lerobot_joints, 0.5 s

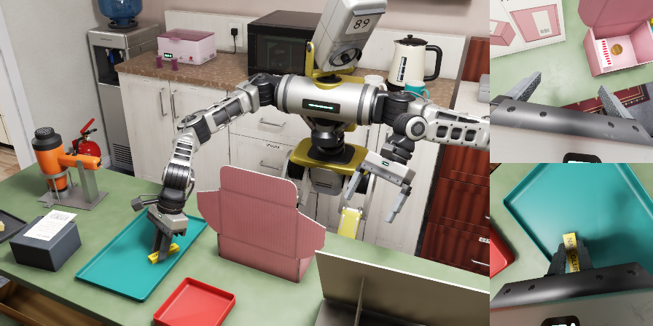R joints 78 24 -70 53 -124 82 51, 659 -245 21, 33 -15 -93, -41 -91 0, 21. L joints 93 71 -77 126 -97 72 31, 441 221 156, 51 -25 -82, -45 -89 0, 110. Torso joints 317. Base. Camera 1337 323 770, -78 -37 -50, -42 91 -2
{"right_j1.pos": 77.9, "right_j2.pos": 23.8, "right_j3.pos": -70.3, "right_j4.pos": 52.9, "right_j5.pos": -124.1, "right_j6.pos": 81.5, "right_j7.pos": 51.3, "right_grip.pos": 19, "left_j1.pos": 93.5, "left_j2.pos": 71.1, "left_j3.pos": -76.9, "left_j4.pos": 126.3, "left_j5.pos": -96.6, "left_j6.pos": 72.3, "left_j7.pos": 30.7, "left_grip.pos": 100, "t1.pos": 317.0, "forward.pos": 0.0, "left.pos": 0.0, "turn_left.pos": 0.0}

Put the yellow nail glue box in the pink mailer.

{"right_j1.pos": 79.5, "right_j2.pos": 28.7, "right_j3.pos": -69.4, "right_j4.pos": 63.8, "right_j5.pos": -122.7, "right_j6.pos": 87.6, "right_j7.pos": 54.8, "right_grip.pos": 10, "left_j1.pos": 93.5, "left_j2.pos": 71.1, "left_j3.pos": -76.9, "left_j4.pos": 126.4, "left_j5.pos": -96.6, "left_j6.pos": 72.3, "left_j7.pos": 30.8, "left_grip.pos": 100, "t1.pos": 317.0, "forward.pos": 0.0, "left.pos": 0.0, "turn_left.pos": 0.0}
